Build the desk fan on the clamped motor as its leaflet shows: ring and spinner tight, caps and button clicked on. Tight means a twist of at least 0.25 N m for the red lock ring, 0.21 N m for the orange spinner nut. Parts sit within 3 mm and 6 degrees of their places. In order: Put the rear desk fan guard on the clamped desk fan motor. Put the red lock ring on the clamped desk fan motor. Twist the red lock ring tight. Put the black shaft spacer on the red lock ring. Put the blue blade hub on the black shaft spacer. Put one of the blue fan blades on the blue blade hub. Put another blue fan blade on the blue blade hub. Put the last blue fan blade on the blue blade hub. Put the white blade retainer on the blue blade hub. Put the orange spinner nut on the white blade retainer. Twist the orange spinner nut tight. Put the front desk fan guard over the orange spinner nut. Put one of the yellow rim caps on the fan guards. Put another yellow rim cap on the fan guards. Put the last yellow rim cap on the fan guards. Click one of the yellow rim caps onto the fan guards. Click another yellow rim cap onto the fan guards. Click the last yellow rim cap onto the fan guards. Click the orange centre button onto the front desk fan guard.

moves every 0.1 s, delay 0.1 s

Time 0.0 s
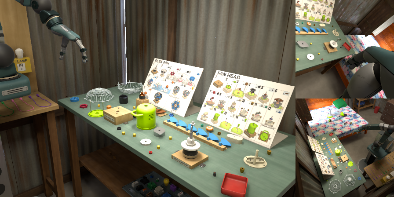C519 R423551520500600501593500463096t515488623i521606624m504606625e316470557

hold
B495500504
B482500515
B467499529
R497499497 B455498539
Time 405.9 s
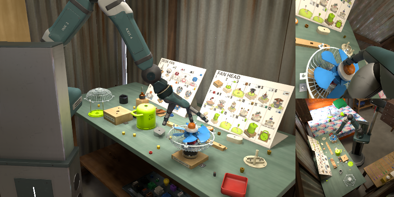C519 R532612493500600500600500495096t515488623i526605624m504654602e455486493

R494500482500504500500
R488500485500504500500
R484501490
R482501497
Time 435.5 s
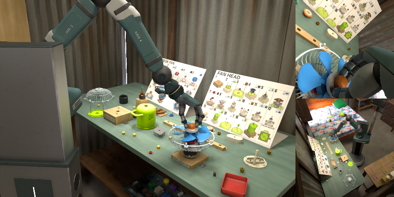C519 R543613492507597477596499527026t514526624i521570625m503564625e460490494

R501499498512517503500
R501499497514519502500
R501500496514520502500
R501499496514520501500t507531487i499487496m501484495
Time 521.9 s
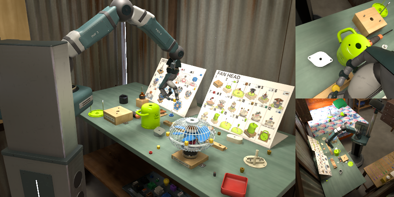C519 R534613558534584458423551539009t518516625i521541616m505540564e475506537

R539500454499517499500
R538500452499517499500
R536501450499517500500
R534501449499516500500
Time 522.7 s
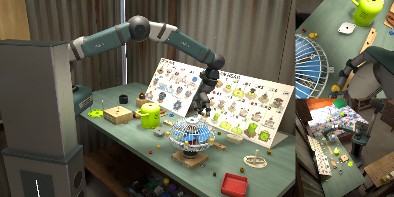C519 R562614512510583444452553570009t518516625i521541616m505540564e492524513

R514506468499509500500
R509507478500506499500
R505505489500504499500
R503502496
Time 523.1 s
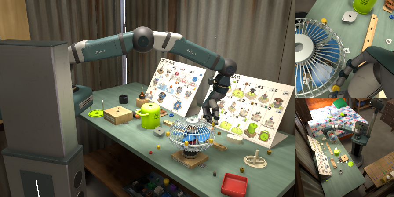C519 R567616501504582443459553574009t518516625i521541616m505540564e495532507

R501501499
hold
hold
hold
R500503501
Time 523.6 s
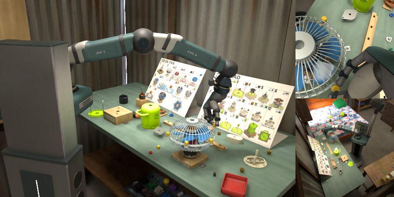C519 R567617500504582443460553574009t518516625i521541616m505540564e495532507

R500506500
R500507500
R500505500
R500503500
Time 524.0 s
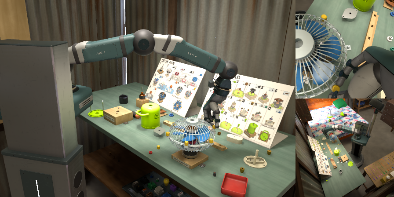C519 R567619500504582443460553574009t518516625i521541616m505540564e495534507

R500503500
hold
R500501501
hold
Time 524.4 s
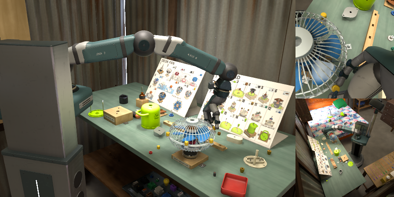C519 R567620501504582443460553574009t518516625i521541616m505540564e495535507

R499501500
hold
R500501499
hold
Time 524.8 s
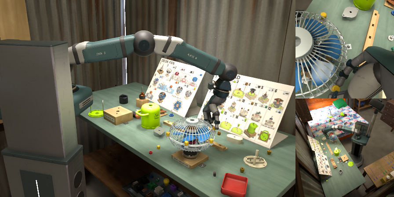C519 R567620501504582443460553574009t518516625i521541616m505540564e495534507

hold
R500501500
R500502500
R500502500
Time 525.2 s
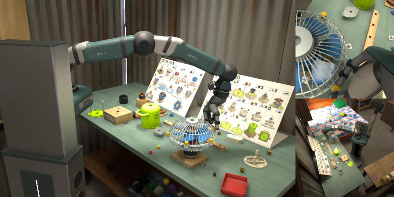C519 R567621500504582443460553574009t518516625i521541616m505540564e496535507

R500502499
hold
hold
hold
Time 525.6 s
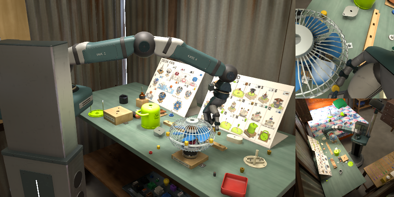C519 R567622500504582443460553574009t518516625i521541616m505540564e496536507

Rt503493500i500499500
Ri500499500
Ri500501500
Rt501494500i500501500
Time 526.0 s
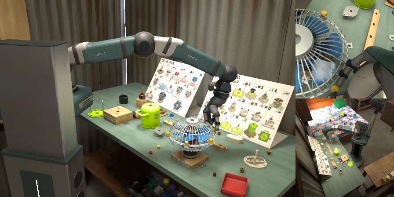C519 R567622500504582443460553574014t521511625i521540616m505540564e496536507

Rt500494500
Rt499496500
hold
Rt499499500
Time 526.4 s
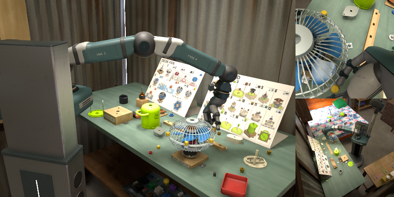C519 R567622500504582443460553574021t519505625i521541616m505540564e496536507

hold
Rt499500500
Rt499500500
hold
Rt500501500
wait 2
Rt500501500
hold
R499499501
R499496501
R499488501
R498478501500498500500
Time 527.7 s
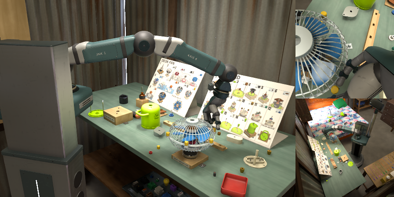C519 R567620500504582443460553574020t519506625i521541616m505540564e495534507

R496463501501495500500
R493451502501493500500
R486447505502491500500
R477449508502488501500
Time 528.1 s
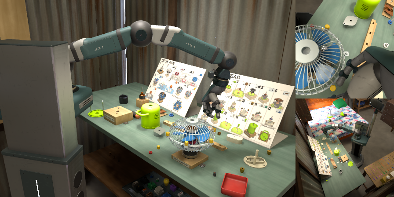C519 R565603501509583445454552572020t519506625i521541616m505540564e490518508

R464459512502487501500
R452471515502486501500
R444484516502486501500
R440494515502485501500
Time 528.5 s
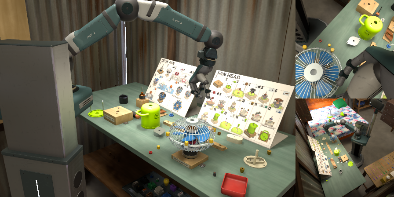C519 R548587507520585451440550562020t519506625i521541616m505540564e473494510

R439504513502485502500
R440511511502485502500
R446523508502485502500
R454535506502486501500
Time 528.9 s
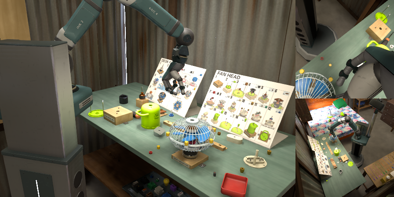C519 R522590514530586459427548548020t519506625i521541616m505540564e457481512

R466545503502487501500
R476552500502488501500
R485556498502489501500
R490557497502490501500
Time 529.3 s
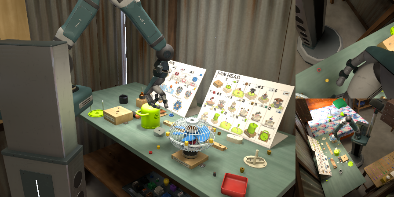C519 R509611516536588468418546535020t519506625i521541616m505540564e462485515

R494553497502491501500
R497547498502493500500
R498535498501494500500
R498525498501496500500
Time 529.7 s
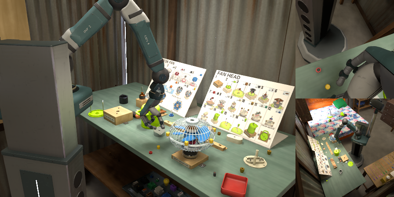C519 R507633516538589475414544526020t519506625i521541616m505540564e474496517

R499515499501498500500
R500507500
hold
hold
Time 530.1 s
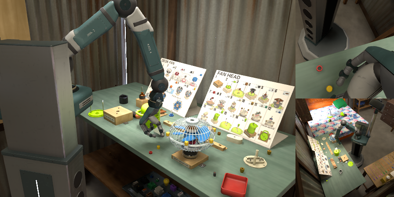C519 R506639515539589477413544523020t519506625i521541616m505540564e477499517

hold
R500507499500499500500
R500514499
R501520499500500500500
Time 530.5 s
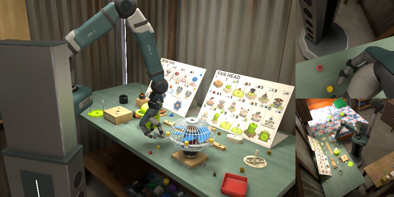C519 R506642515539589477413543523020t519506625i521541616m505540564e478501517

R501524500
R500521500
R501515500
R501508499
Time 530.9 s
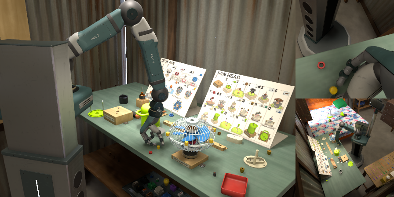C519 R507651515539589477413543523020t519506625i521541616m505540564e483508518

R501503499
hold
hold
Rt499508500
Rt498508500
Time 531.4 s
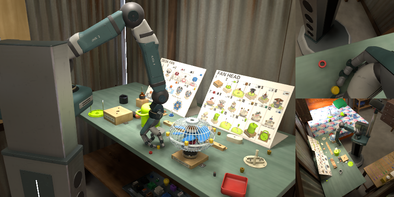C519 R507651515539589477413544523018t519507625i521541616m505540564e484509518

Rt498507500
Rt499506500
Rt500505500
Rt500505500
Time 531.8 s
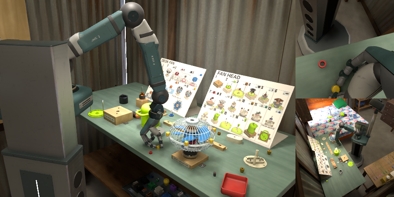C519 R507651515539589477413544523010t518516625i521541616m505540564e484509518

Rt500504500
Rt501504500i500499500
Rt502503500
hold
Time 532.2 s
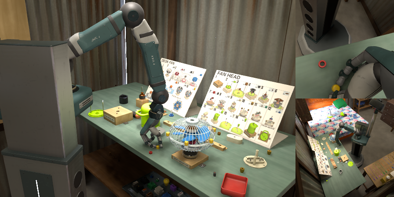C519 R507651515539589477413544523009t518517625i521541616m505540564e484509518

hold
R501498500
R501494500
R500485500
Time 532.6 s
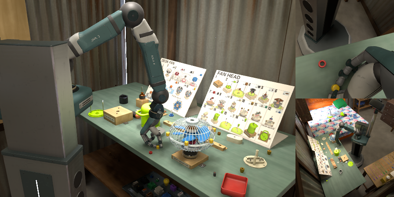C519 R507650515539589477413544523009t519517625i521541617m505540564e483508518

R500474500
R501460500
R502450500
R505444500500500501500
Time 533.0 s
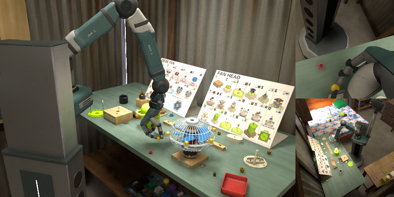C519 R508634515539589477413544523009t519517625i521541617m505540564e474496516

R509443500
R518446501
R528453503
R541464504500501502500
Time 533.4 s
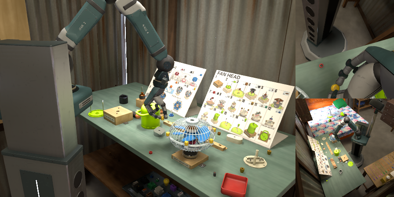C519 R515610515539590478413543523009t519517625i521541617m505540564e463486513

R550477504
R555491504500501501500
R554502504
R545514504500501500500
